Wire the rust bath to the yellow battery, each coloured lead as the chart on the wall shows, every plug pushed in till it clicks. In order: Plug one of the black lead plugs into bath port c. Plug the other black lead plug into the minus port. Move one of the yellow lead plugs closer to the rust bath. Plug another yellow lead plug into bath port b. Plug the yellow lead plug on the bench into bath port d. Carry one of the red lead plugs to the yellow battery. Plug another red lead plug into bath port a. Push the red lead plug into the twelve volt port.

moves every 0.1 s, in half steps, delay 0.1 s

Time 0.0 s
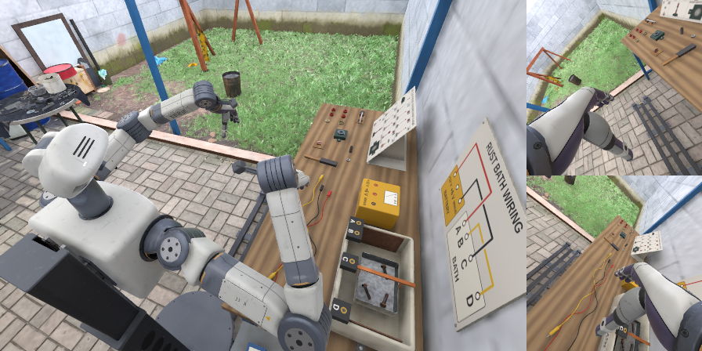C544 R510635367500600500539500592096t515488623i521606624m504606625r487607622l472604602e514646289 L458643476500600500461500408096t515512623i521394624m504394625r487393622l472396602e370625455

hold
R500498500 L500498500
R500490500e500490500 L500490500e500490500
R500478500e500478500 L500478500e500478500
R500470500e498468499 L500470500e500468500
R498462499e500462500 L500462500e500462500
R500454500e503456503 L500452500e501456498
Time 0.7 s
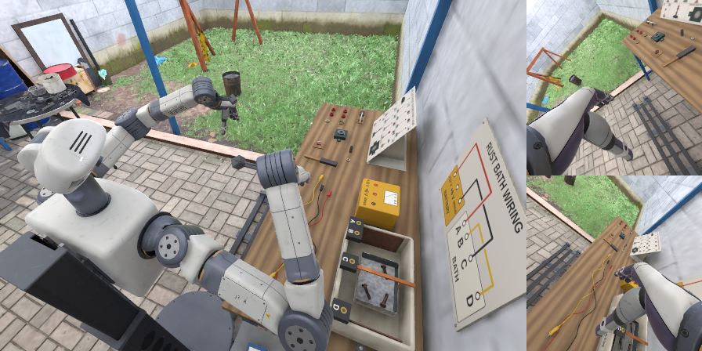C544 R510629367500600500539500592096t515488623i521606624m504606625r487607622l472604602e515640290 L458638476500600500461500408096t515512623i521394624m504394625r487393622l472396602e370618455

R500454500e504458506 L500454500e503458499
R500456500e503458503 L500458500e500460500
R500458500e500460500 L500460500e500460500
R500460500e500460500 L500460500e500460500
R500460500e500460500 L500460500e500460500
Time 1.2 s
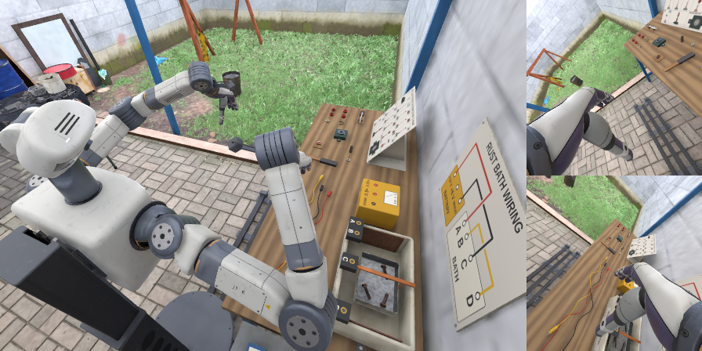C544 R510617367500600500539500592096t515488623i521606624m504606625r487607622l472604602e515628291 L458625476500600500461500408096t515512623i521394624m504394625r487393622l472396602e370606455

R500458500e500458500 L501458498e500458500
R500458500e500458500 L500456500e500458500
R500462500e499460497 L500460500e500460500
R500464500e499464497 L500464500e500462500
R500460500e502462501 L500462500e500462500
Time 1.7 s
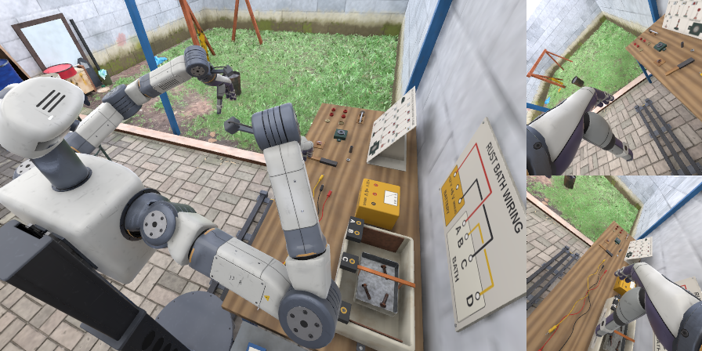C544 R510605367500600500539500592096t515488623i521606624m504606625r487607622l472604602e515617290 L458614476500600500461500408096t515512623i521394624m504394625r487393622l472396602e370595454

R500460500e501462503 L500462500e500462500
R500466500e498464499 L500464500e500464500
R500464500e498462499 L500462500e500462500
R500460500e500460500 L500460500e500460500
R500462500e500460500 L500462500e500460500
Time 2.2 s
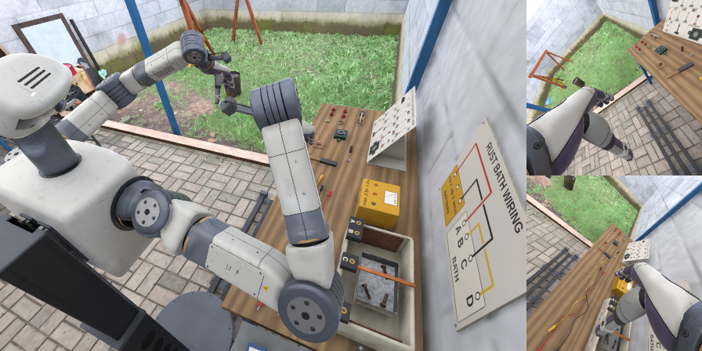C544 R510595367500600500539500592096t515488623i521606624m504606625r487607622l472604602e515606291 L458603476500600500461500408096t515512623i521394624m504394625r487393622l472396602e370584454

R500464500e498464499 L500464500e500464500
R500462500e500462500 L500462500e500462500
R500462500e500462500 L500462500e500462500
R500462500e500462500 L500462500e500462500
R500466500e499464497 L500466500e499464502
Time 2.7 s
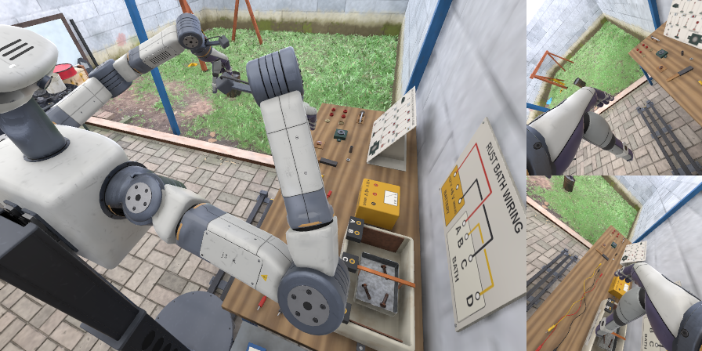C544 R510584367500600500539500592096t515488623i521606624m504606625r487607622l472604602e515595291 L458593476500600500461500408096t515512623i521394624m504394625r487393622l472396602e370574454

R500474500e495466492 L500474500e497468503
R500482500e495478492 L500484500e499480502
L500494500e502494501
Le500500500
hold
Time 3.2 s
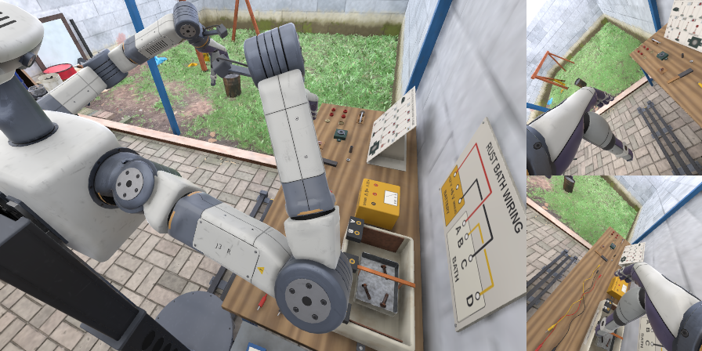C544 R510579367500600500539500592096t515488623i521606624m504606625r487607622l472604602e514591289 L458588476500600500461500408096t515512623i521394624m504394625r487393622l472396602e370570455

hold
hold
hold
B502500497
B505500490
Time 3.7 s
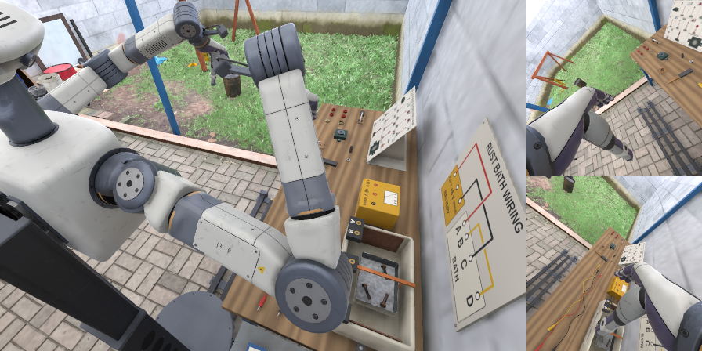C544 R510579366500600500539500592096t515488623i521606624m504606625r487607622l472604602e514591289 L459588476500600500460500408096t515512623i521394624m504394625r487393622l472396602e371569455

B509500483
B513500477
B516501471
B520501464
B524501458
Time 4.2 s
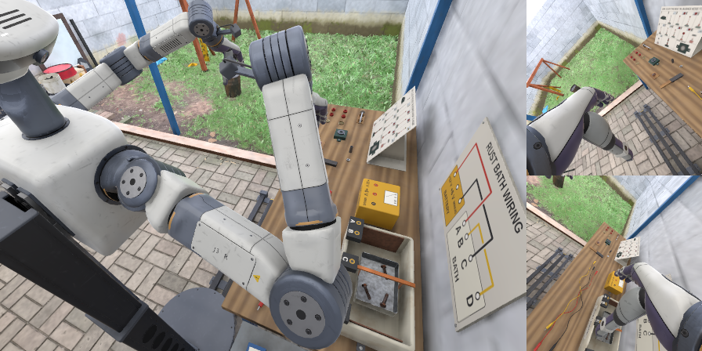C544 R515579361500600500548500588096t515488623i521606624m504606625r487607622l472604602e512591284 L475588475500600500452500412096t515512623i521394624m504394625r487393622l472396602e385569463

B528503452
B532505446
B537506441
B541509436
B543512433
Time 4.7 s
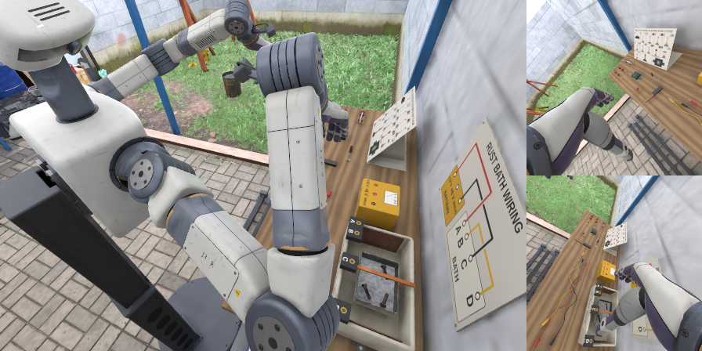C544 R523579351500600500565500576096t515488623i521606624m504606625r487607622l472604602e503591276 L507588471500600500434500425096t515512623i521394624m504394625r487393622l472396602e417569478

B546515428
B548519425
B550522423
B550526421
B550531418
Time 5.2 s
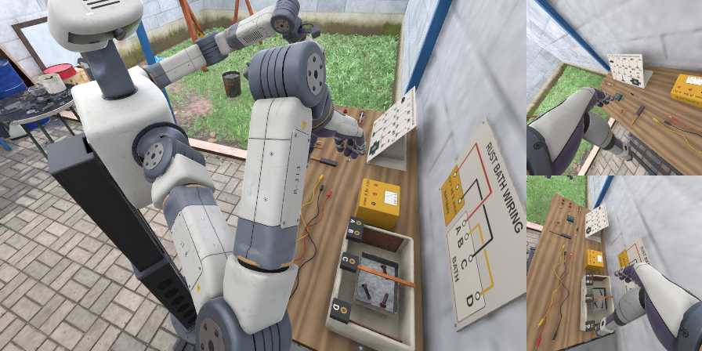C544 R525579342500600500583500556096t515488623i521606624m504606625r487607622l472604602e489591274 L541588462500600500417500444096t515512623i521394624m504394625r487393622l472396602e451569490

B550534416
B548537417
B545541417
B542543418
B539545418
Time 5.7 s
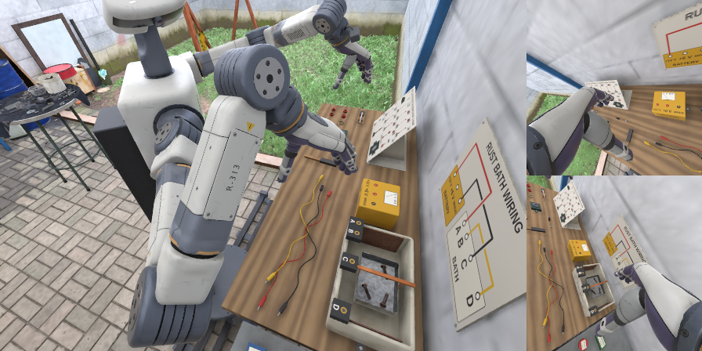C544 R516579337500600500597500524096t515488623i521606624m504606625r487607622l472604602e457591287 L573588444500600500403500476096t515512623i521394624m504394625r487393622l472396602e503569501

B534546421
B530546423
B526545424
B521543428
B518542431
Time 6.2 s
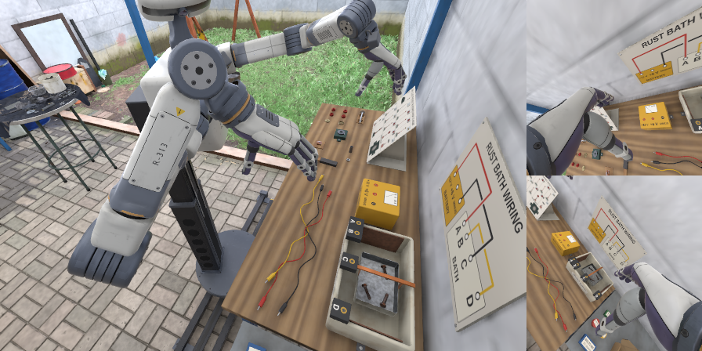C544 R499579339500600500600500494096t515488623i521606624m504606625r487607622l472604602e427591309 L584588425500600500400500506096t515512623i521394624m504394625r487393622l472396602e534569500

B514538437
B511536440
B508532446
B506529450
B504525456
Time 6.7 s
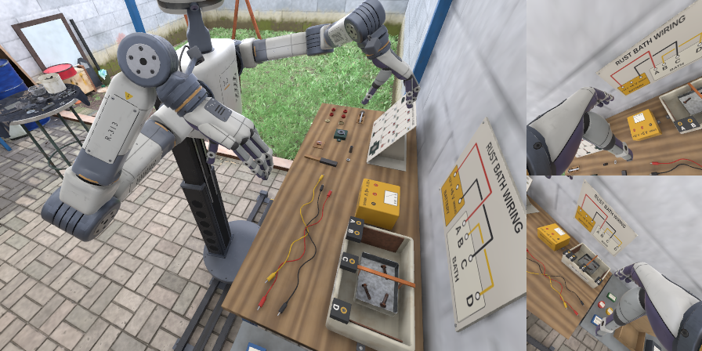C544 R481579345500600500596500473096t515488623i521606624m504606625r487607622l472604602e404591331 L583588410500600500404500528096t515512623i521394624m504394625r487393622l472396602e551569494

B502521463
B502517469
B501513475
B500509482
B500506488
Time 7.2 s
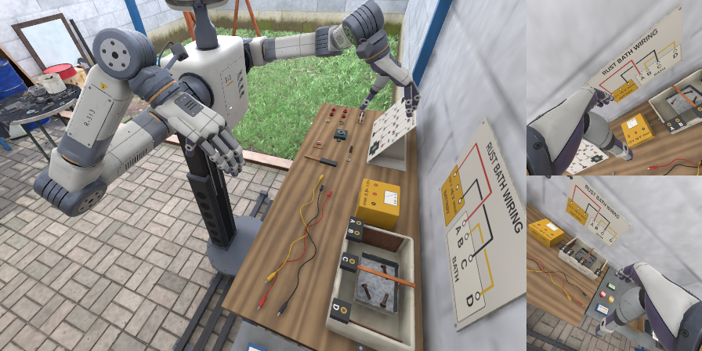C544 R470579349500600500593500462096t515488623i521606624m504606625r487607622l472604602e393591344 L579588402500600500408500538096t515512623i521394624m504394625r487393622l472396602e556569490

hold
hold
hold
hold
hold
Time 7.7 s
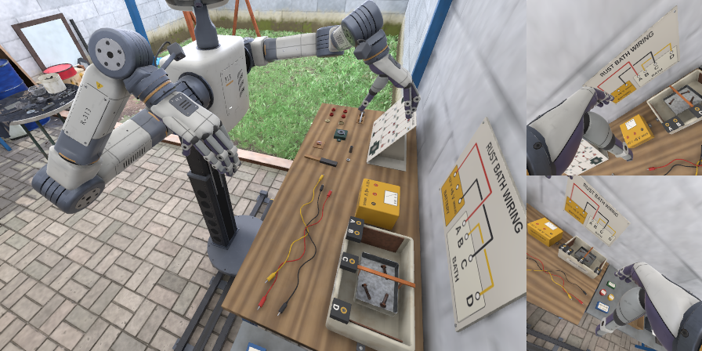C544 R469579349500600500592500461096t515488623i521606624m504606625r487607622l472604602e392591344 L578588401500600500408500539096t515512623i521394624m504394625r487393622l472396602e557569489

hold
hold
hold
Li498500500m500512501r500507501l500501501
Li496500500m500543488r500533498l502518507
Li495500500m501559464r502562474l505549500
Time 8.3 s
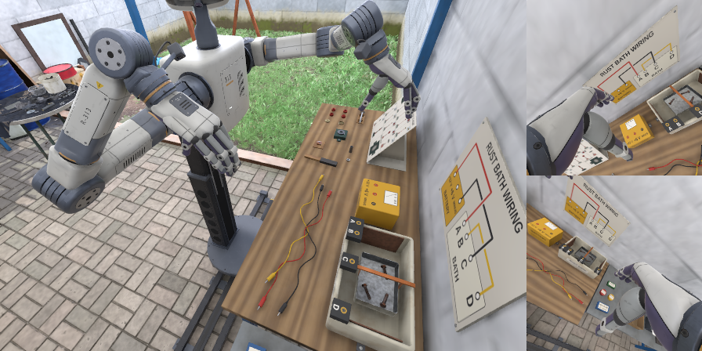C544 R469579349500600500592500461096t515488623i521606624m504606625r487607622l472604602e392591345 L578588401500600500408500539096t515512623i520394624m504400626r488397622l472397603e557569489

Lm502545454r502556453l507563474
Li498500500m502521464r503532451l505545454
Lm501505484r502508471l503517458
Lm501502493r500501490
Lm500500496l501500496
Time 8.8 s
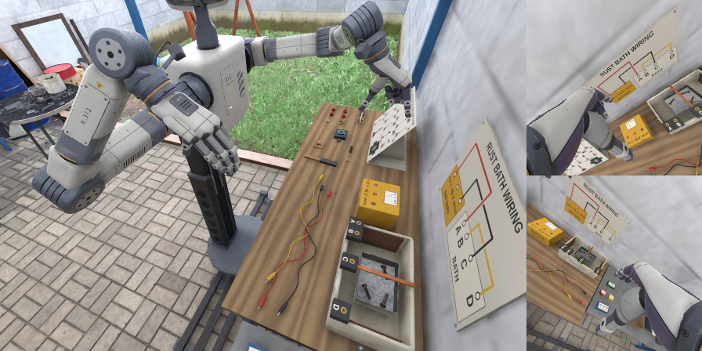C544 R469579349500600500592500461096t515488623i521606624m504606625r487607622l472604602e392591345 L578588401500600500408500539072t515512623i516395624m506456578r490460571l478462564e557569489

Rm500499500 Lm500500497r500499496l500500498
Ri498500500m500488501r500494501l500499500
Ri496500500m500457488r500467498l502482507 Ll500500498
Ri495500500m502442464r502438474l505451500 Ll500500499
Rm502455454r502444453l507437475
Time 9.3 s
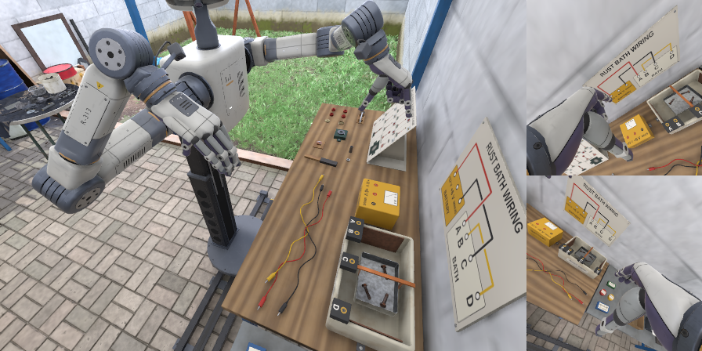C544 R469579349500600500592500461088t515488623i518605624m504577621r487586622l473594607e392591345 L578588401500600500408500539072t515512623i516395624m506456575r490460566l478461560e557569489

Ri498500500m502479464r503468451l505454452
Rm501495484r502492471l503482460
Rm500498493r500499490l500500479
Rm500499496l501500496
Rm500500497r500501496l501501497
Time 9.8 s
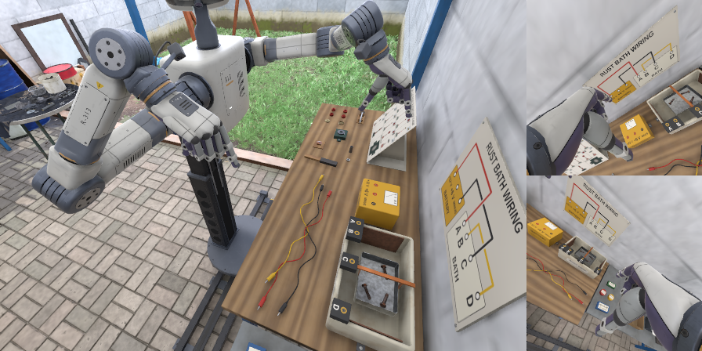C544 R469579349500600500592500461072t515488623i516605624m506544577r490540570l478538562e392591345 L578588401500600500408500539072t515512623i516395624m506456575r490460566l478461560e557569489

Re510506495
Rr500500498
Rr500500499e515510493
Re521512491
hold
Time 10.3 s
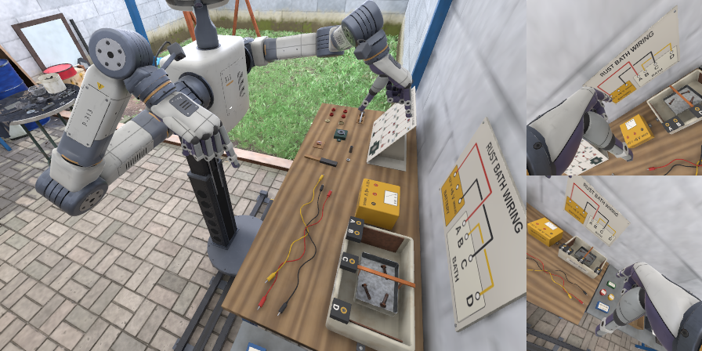C544 R469579349500600500592500461072t515488623i516605624m506544575r490540567l479539560e395593343 L578588401500600500408500539072t515512623i516395624m506456575r490460566l478461560e557569489

Re513508494
Re515512493
Re517508494
Re513510494
Re513510494
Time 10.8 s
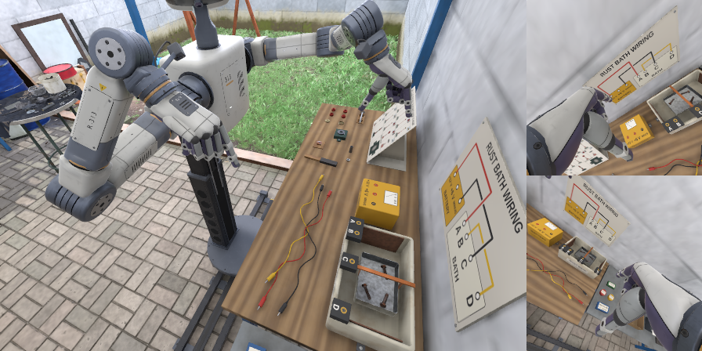C544 R469579349500600500592500461072t515488623i516605624m506544575r490540566l479539560e399595341 L578588401500600500408500539072t515512623i516395624m506456575r490460566l478461560e557569489

R501502496t500509501i499491501 L499502502t500491501i500509501
R500510489497500501500t500512501i499489501 L498510506503500499500t500488501i500511501
R497522480497502503500t500513501i500487501 L496524511505500498500t500487501i500513501
R497538463494502504500t500512500i500487500 L491542518508500496500t500488500i500513500
R498552448492504505500t500513500i500487500 L491558524510500495500t500487500i500514500
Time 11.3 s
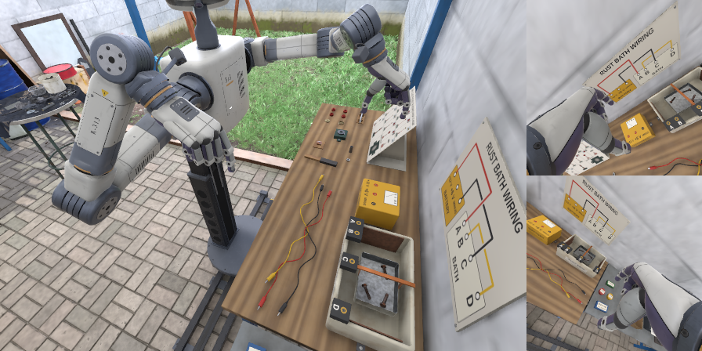C544 R469583346499600498592500460053t515500624i515593625m506544575r490540566l479539560e398600342 L577592403501600502408500539053t515500624i516407625m506456575r490460566l478461560e558572491

R500564438490504505500t500513500i500488500 L489572530513500494500t500487500i500513500
R501574434487504506500t500512500i500487500 L486580531515500495500t500488500i500513500
R503578435486506508500t500511500i500488500 L487580534515500495500t500489500i500512500e509530521
R504578438486506508500t500509500i500489500 L485578535515500495500t500491500i500510500e507524520
R507582441485506507500t500509500i500495500 L485580535515500493500t500491500i500504500e506530517
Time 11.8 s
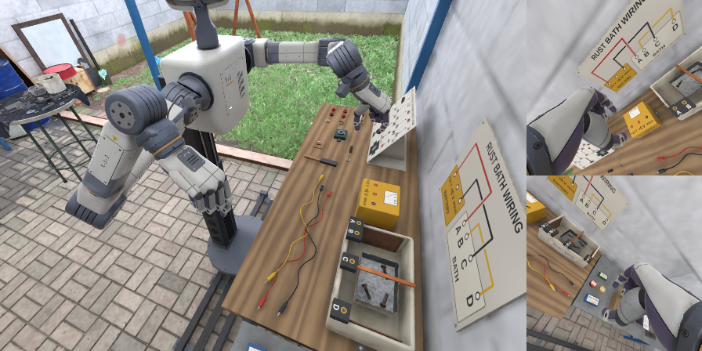C544 R469602328492599488590502456025t515519624i515573625m506544574r490540566l479539560e393613349 L574612412507599515408501539024t515481624i516428625m506456575r490460566l478461560e560581497

R510584446485506507500t500499500 L485580535515502493500t500500499i500502500
R513588449484504509500t501513497i502484496m500500498r500500498l500500498 L487580534515500495500t501487497i501516496m500500498r500500498l501499499
R517592455484504509500t500502499i500497499m500500499r500500499l500500499 L487580534517500496500t500498500i500502500m500500499r500500499l501500500
R521592461484506509500t501517496i502485496m500500498r500500498l500500499 L487578534515500495500t501483496i502515495m500500498r500500498l501500499
R523594466484506509500t500498501i499504502m500500501r500500501l500500501 L485580535515500493500t499503502i499492502m500500501r500500501l500500501e500530511
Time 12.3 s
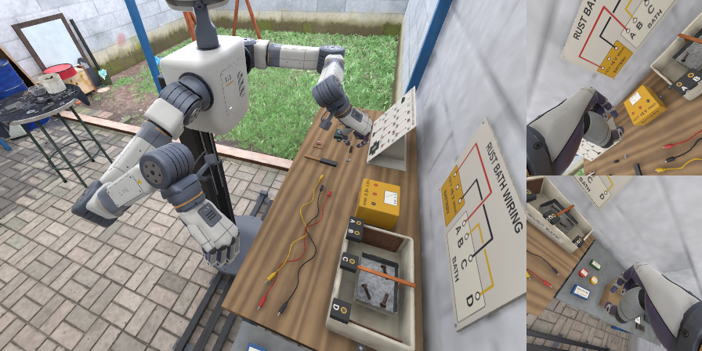C544 R472626314483596476588504452009t516529623i516561624m506544573r490540565l479539558e389618354 L570634422513595529408500540009t516471623i516438624m506456573r490460565l479461559e561591500

R527596474483506506500t501509498i501492498m500500499r500500499l500500499e500510506 L485582535515500493500e496528505
R530596482483506506500t499492502i498510502m500500502r500500501l500500501 L487578534515500495500t499508502i498490503
R535596487482506508500m500500501 L487580534515500495500
R538598495482506508500 L487582536515500493500
R540596502485506507500 L485580533515500493500
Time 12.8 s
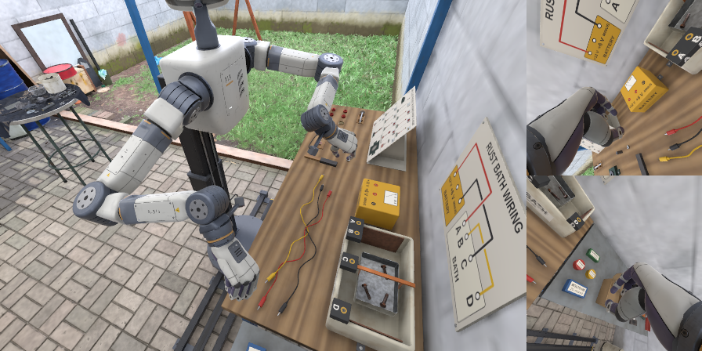C544 R479652307473589463584503446012t515528624i515565625m506544574r490540566l479539559e392618352 L567656433518589542408500540014t515473624i515433626m506456574r490460566l479461560e560601501

R543596510485506507500 L485582535515500495500e491534496
R544594514484506509500 L485580535515502495500
R544592521485506507500 L487580534515502493500
R547590528486506508500 L487582536515500493500
R549586535486504508500 L485578535513500494500
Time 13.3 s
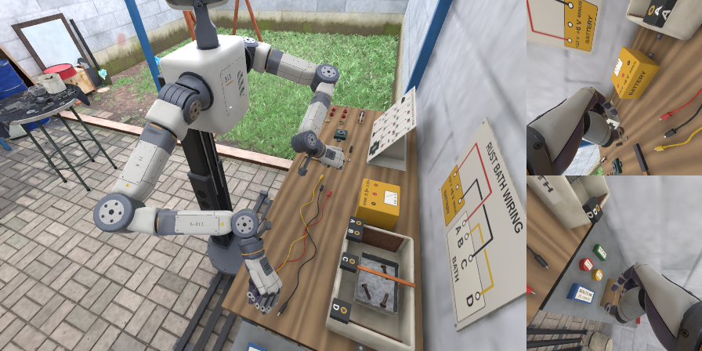C544 R490678311463580453580502440014t515526624i515567625m506544574r490540566l479539559e408631352 L563678443524580554409500540014t515474624i515433626m506456574r490460566l479461560e556612500

R551584541486504508500 L485580535515500495500e482540491
R548578542486504508500 L487578534515500495500e482536487
R545570540489504507500 L489570530513500494500
R534556534492502505500 L491556524508500495500
R523536524493502502500 L492536516505500498500
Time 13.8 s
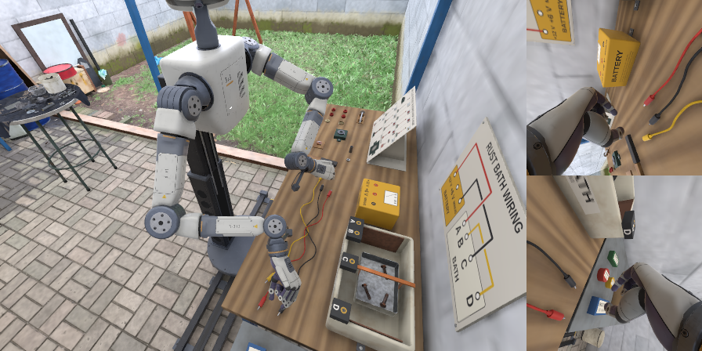C544 R502697320456572446578501437014t515526624i515567625m506544574r490540566l479539559e423647362 L560697451528572564408500540014t515474624i515433626m506456574r490460566l479461560e552621498

R513522516 L494522511504500500500
L497508503
hold
hold
hold
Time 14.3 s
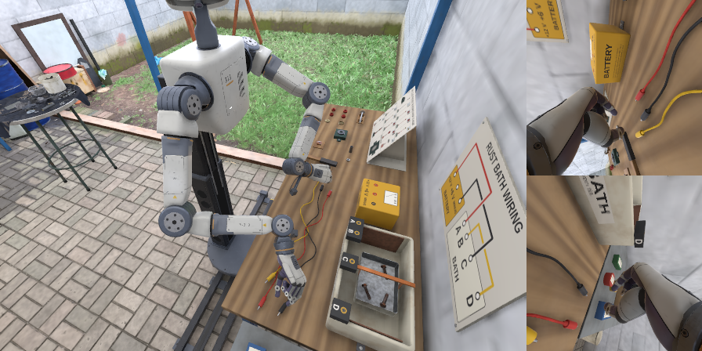C544 R506702323455570445577500436014t515526624i515567625m506544574r490540566l479539559e427651366 L559702454529570566408500540014t515474624i515433626m506456574r490460566l479461560e550624497

R500512500 L502512501
R500528500499500502500 L502528501
R502542501 L500542500
R503552499500502500500 L500550500501498498500
R501552498 L500552500e478524485
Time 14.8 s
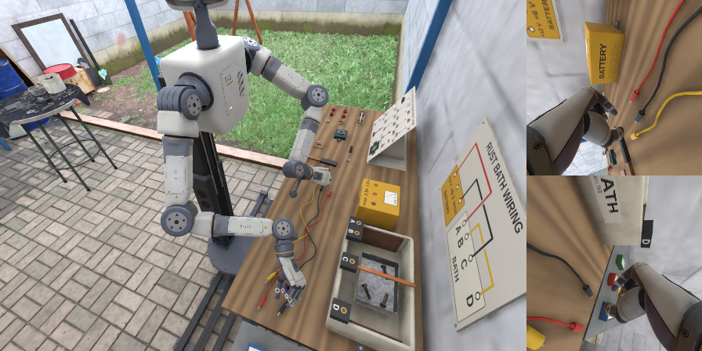C544 R506708323454569444577500436014t515526624i515567625m506544574r490540566l479539559e428653367 L559708454528570566408500540014t515474624i515433626m506456574r490460566l479461560e548627497

R500544500 L500544500
R500534500 L500534500
R499526502 L497526501
R500516500 L500516500
R500512500 L502512501
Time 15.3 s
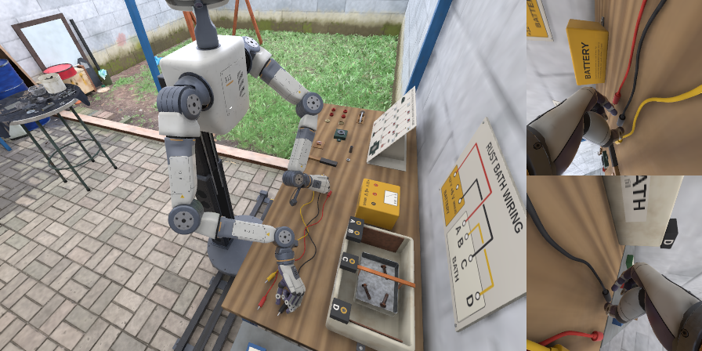C544 R506719323454569445576500435014t515526624i515567625m506544574r490540566l479539559e432656371 L559719454528569567408500539014t515474624i515433626m506456574r490460566l479461560e543634494

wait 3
R500500500 L500500500
hold
R500502500 L500502500
hold
R500504500 L500504500
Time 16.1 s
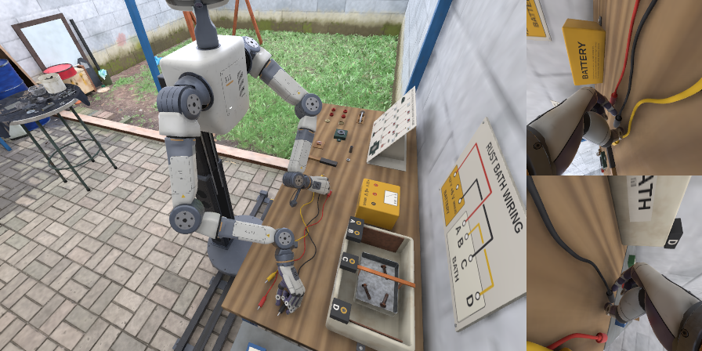C544 R506720323454569445576500436014t514526624i515567625m506544574r490540566l479539559e432656371 L559720454529569566408500539014t514474624i515433626m506456574r490460566l479461560e542634494

hold
Rt501500501 L500504500
Ri500501501 Lt501501501
Rt502500501 Lt502501501
L500504500499500502500
hold
Rt502507500i501494500 Lt502494500i501506500
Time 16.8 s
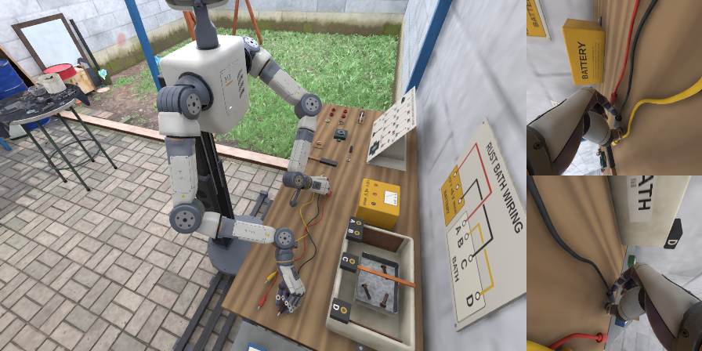C544 R506720323454569445576500436014t514526625i515567626m506544574r490540566l479539559e432656372 L559720454528569566408500539014t514473625i515433626m506456574r490460566l479461560e542634494

R501504498t501507500 L502502501
Ri501493500 Lt501494500
Rt501507499i501492499 Lt501494500i501507500
R498504499t501506499i501492499 Lt501494500i501507500
Rt500506499i501492499 Lt501494499i501508499
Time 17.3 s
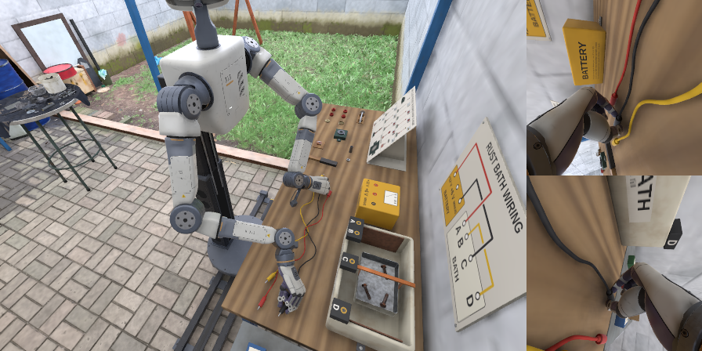C544 R506720323454569445577499436003t515535625i515561626m506544574r490540566l479539559e432656371 L559720454528569566408500539004t515466625i515438627m506456574r490460566l479461560e542634494

Rt501501499i501496499 Lt500494499i501510499
Rt501506498i502491497m500500499r500500499l500500499 Lt500497499i501507498
Rt501512496i502486495m500500497r500500497l501500497 Lt501492497i502512496m500500499r500500499l500500498
Rt501514495i502484494 Lt502486495i503517493m500500497r500500497
Rt501514495m500500497r500500497 Lt502484494i503518493l501500497
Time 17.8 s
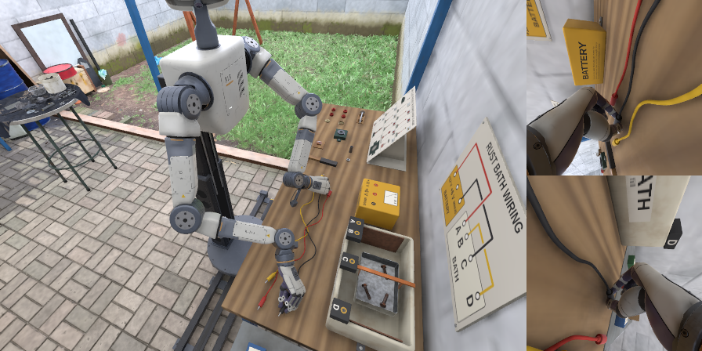C544 R506720323454569445577499436001t515536624i516560626m506544572r490540564l479539557e432656371 L560720454529569566408500539001t515464624i515440626m506456573r490460565l478461558e542634494

Ri503485495m500500497r500500497l501501498 Li503517494m500500497r500500497
Rm500500497l501500498 Lt502485495m500500497r500500497l501499497
Rm500500497r500500497l500500498 Lm500500497r500500497
Rm500500497r500500497l500500498 Lm500500497r500500497l500500498
R499502502t502514495i503482493m500500497l500500498 L497502501499498502500t502483494i503519493m500500497r500500497l500500498
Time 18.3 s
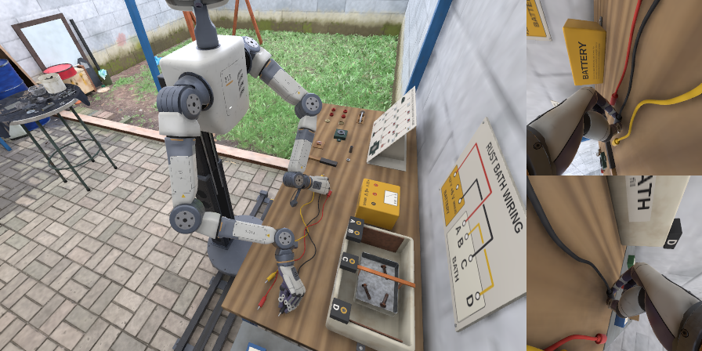C544 R506720323454569445576499436000t515537624i516560626m506544568r490540560l479539554e432656371 L560720454529569566408500539000t515464624i516441626m506456569r490460560l479460555e542634494

R499496502505500498500t502515495m500500497r500501497l500501498 L498494499495498502500m500500497l500500498
R500484504511500493500m500500497l500501498 L499482497490498503500i504520493m500500497r500499497l500499498
R504464506515500489500t502512496i501485495m500500497 L502464494482498504500t502486495i503516494m500500497l500499498
R510448508521500484500t501507498i500491497m500501498r499501499l500501499 L504452491474498507500t502491497i502511496m500500497e537464537
R519438511525500479500t501506498 L511444487469496510500i500510497m500499498r499499499l500499499e541458545
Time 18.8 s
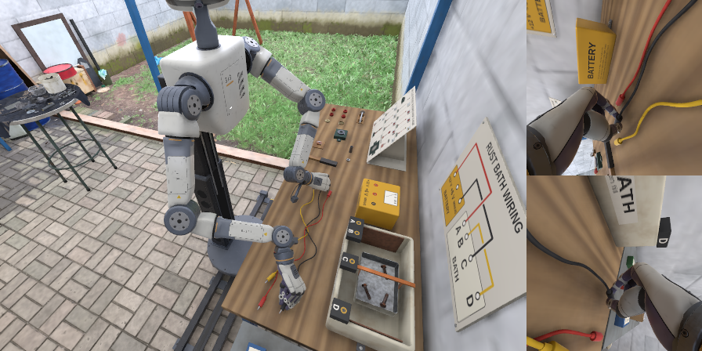C544 R507715324459577451577500436000t515536624i516559626m507544563r490541557l479541552e429654370 L559715453525577558407502538000t515464624i517441626m507456564r490459557l478459552e546632498

R527436512528500476500r499502499 L519444484466494511500i500509497r499498499e535462549
R534438513530500477500i501492497 L524448481464494510500e529466554
R537440514530500477500t502508498 L529452481462494509500r500499500e525468554
R537442514530500477500 L529454481464496510500
R537440514531498475500e501484481 L529452481463496512500
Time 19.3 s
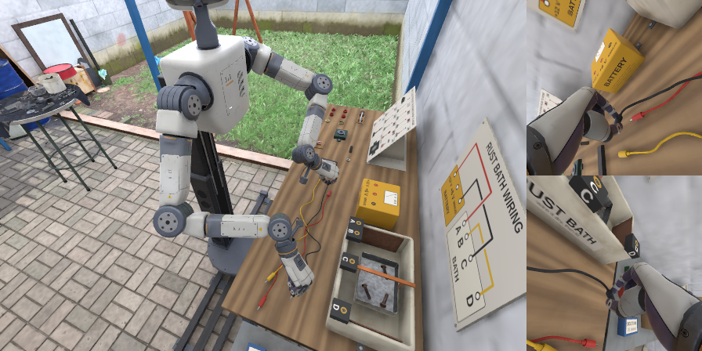C544 R516699329478594474577501436002t515535624i516559625m507545563r490543556l478541551e425650364 L565701447515594530405505532001t515465624i516441626m507455563r490457556l478458551e555621511

R538440512531498475500m500500501e503486482 L528452483463496512500
R538440512531500475500t500510497i501491497e507490486 L529452481462494509500
R537444514528500476500t500508498i501492498 L529454481462494509500
R538444512528500476500 L530456482462496509500
R538448512530500477500t501508498 L530460482464496510500t502489497i502511497
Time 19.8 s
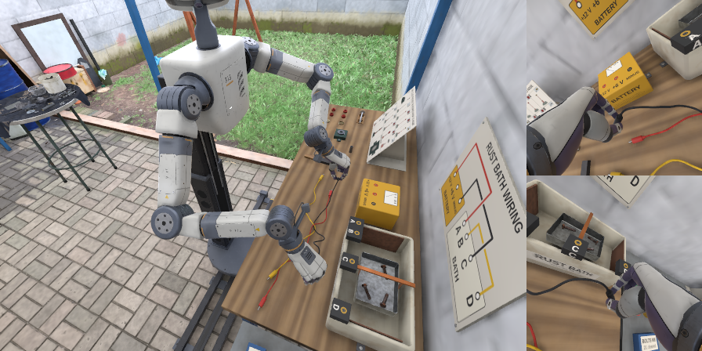C544 R529681334503600505578501437002t515535624i516559626m507545564r490543556l478541551e427647360 L573687439504600493403505526001t515465624i516441626m507455563r490457556l478458551e558615528

R539456510531500475500 L536466479464494510500t501491497i501510497e499492538
R540474507531500475500 L543480478464494510500e497496531
R542488501530500477500 L550492474462496509500
R546500498528498476500 L555504472462496509500t502489497i502511496
R546510498529500474500 L562512472462494511500t502487497i502513496
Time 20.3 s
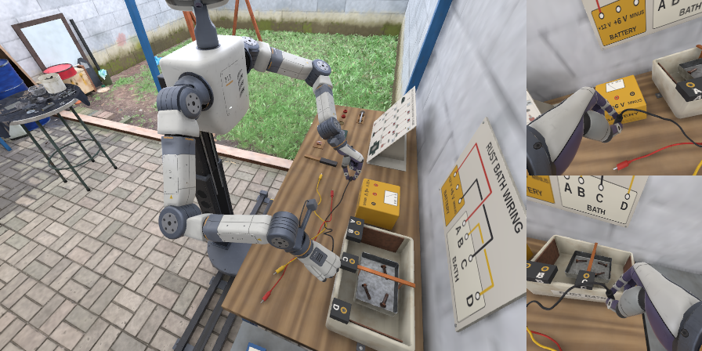C544 R539674337522593530578501438002t515535624i516559626m507545564r490543556l478541551e431648361 L583682432496593463402504520002t515465624i516441626m507455563r490457556l478458551e557615535

R546516498531500475500 L564516471462494511500t502485496i502514495
R544516497528500476500t501509497i501491497m500500499 L563516470464496510500t502483495i503515495e490528486
R540514496525500479500 L555516472467496507500t502482493i503518493e491526479
R533514497522500482500t501508498i501492498 L545512476472496507500t502481493i503519493r500499499
R522508498516500487500 L531510486481496506500
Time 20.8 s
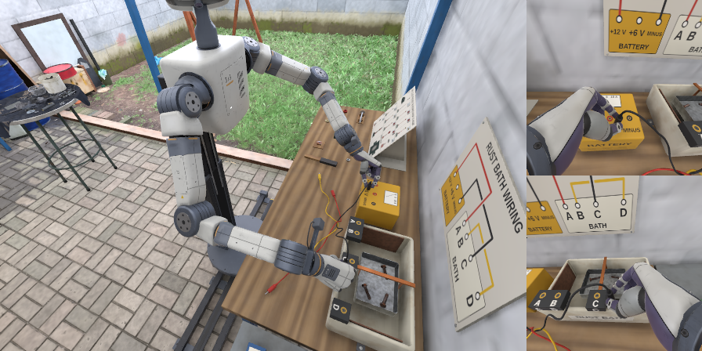C544 R552677337540575552579501439002t515535624i516559626m507545563r490543556l478541551e440651365 L599685423490575435401500515001t515464625i516441626m507455563r490457556l478458551e554622533

R513504500507500492500m500500501 L518506492489498502500t503482493
Lt503485495i503516495
Lt502491497i502510497
L500500500
hold
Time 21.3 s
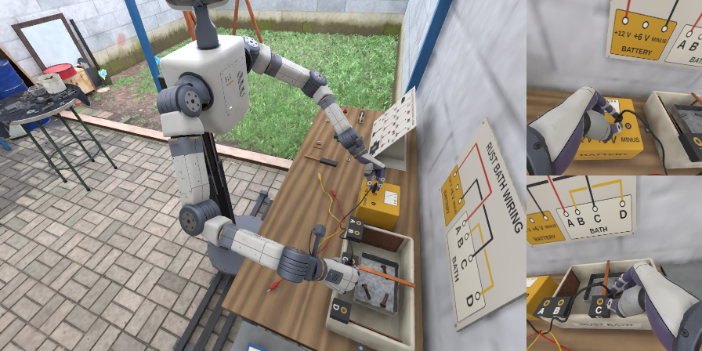C544 R555678337544570556579500439002t515535624i516559626m507545564r490543556l478541551e444652366 L602686421490570429401500514001t515464625i516441626m507455563r490457556l478458551e553625531

R500502500502500501500 L501500498r500500501
R504502506 L499502491i501509497
R512502513503500499500 L498504482
R518506522 L497506473
R521508525503500499500 L496508466499500497500
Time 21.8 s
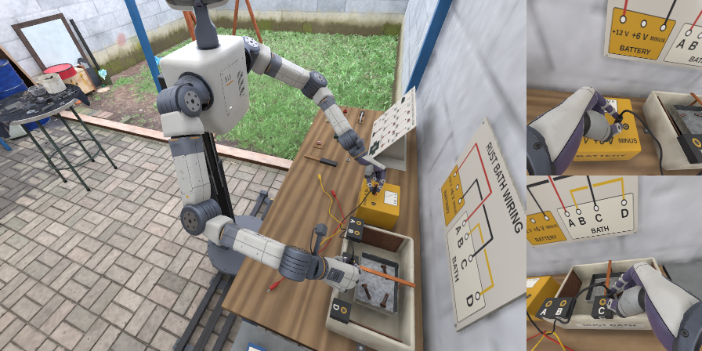C544 R557679340544569557579501439002t515535624i516559626m507545564r490543556l478541551e445652368 L602686418490570430401500514001t515465625i516441626m507455563r490457557l478458551e553626527

R522508526503500499500 L496510466
R519508522503500499500 L497510473
R510506512 L497508484
R503506503 L500508496
R499510502 L500510500
